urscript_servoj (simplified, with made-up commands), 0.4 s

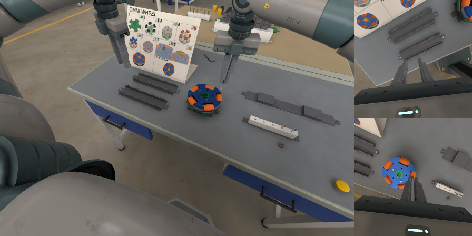R joints 99 4 -87 78 -82 95 -121, 618 80 161, 0 0 -100, 26 -96 0, 8. L joints 113 73 -99 108 100 -100 18, 510 475 183, 0 0 -100, -30 -95 0, 35. Torso joints 608. Base. Camera 122 36 525, 54 27 -80, 45 -89 0
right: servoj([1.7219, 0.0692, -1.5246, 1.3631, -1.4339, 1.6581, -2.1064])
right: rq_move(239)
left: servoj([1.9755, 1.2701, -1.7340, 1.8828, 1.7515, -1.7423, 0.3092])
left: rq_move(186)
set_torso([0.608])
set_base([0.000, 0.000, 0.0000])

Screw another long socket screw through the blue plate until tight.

right: servoj([1.6819, -0.0566, -1.5195, 1.2294, -1.4872, 1.6471, -2.7836])
right: rq_move(255)
left: servoj([1.9760, 1.2691, -1.7337, 1.8836, 1.7525, -1.7424, 0.3110])
set_base([0.000, 0.000, -0.0003])
